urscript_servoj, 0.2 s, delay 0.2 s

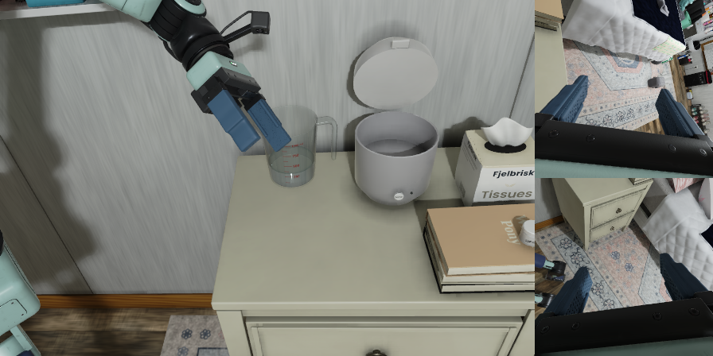R joints -28 3 -16 97 29 63 61, 346 -38 397, 11 74 -67, 87 25 42, 94. L joints 21 -6 -46 112 68 58 105, 239 523 309, 84 -7 -54, 31 -75 58, 94. Torso joints 247. Camera 624 232 645, -61 46 -64, 66 75 -10
servoj([-0.4894, 0.0574, -0.2733, 1.6874, 0.5034, 1.0935, 1.0584]) # right
rq_move(0) # right
servoj([0.3699, -0.1132, -0.8098, 1.9471, 1.1893, 1.0106, 1.8335]) # left
rq_move(0) # left
set_torso([0.247])

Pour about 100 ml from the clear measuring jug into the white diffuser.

servoj([-0.4893, 0.0575, -0.2734, 1.6866, 0.5031, 1.0946, 1.0588]) # right
servoj([0.1701, 0.2306, -1.1527, 2.0163, 1.6251, 0.6591, 1.7787]) # left
